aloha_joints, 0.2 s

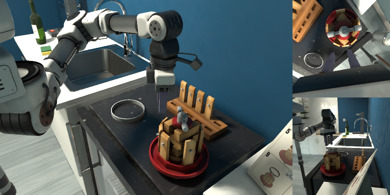R joints -42 106 68 125 64 98 131, 558 -147 209, 0 0 -100, -63 -77 0, 39. Torso joints 656. Base. Camera 175 -510 568, 56 63 -54, 75 -67 0
[-0.737, 1.850, 1.183, 2.190, 1.115, 1.710, 2.290, 0.35, 0.656, 0.000, 0.000, 0.000]

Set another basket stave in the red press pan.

[-0.710, 1.870, 1.251, 2.031, 1.156, 1.711, 2.308, 0.35, 0.656, 0.000, 0.000, 0.000]
